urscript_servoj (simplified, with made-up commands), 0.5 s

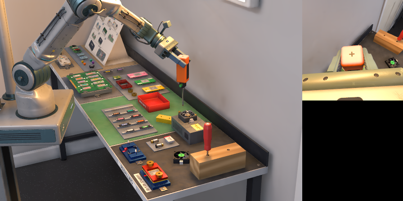R joints 26 39 64 112 74 -66 116, 651 98 307, 76 -33 -56, -40 -92 0, 42. Torso joints 586. Base. Camera 556 -1690 943, -2 91 -41, 100 1 -3
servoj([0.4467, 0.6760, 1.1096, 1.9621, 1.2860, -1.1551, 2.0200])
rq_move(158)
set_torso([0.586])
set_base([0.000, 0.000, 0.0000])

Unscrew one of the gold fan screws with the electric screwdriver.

servoj([0.4260, 0.7564, 1.0421, 1.8344, 1.2343, -1.1044, 1.9508])
rq_move(181)
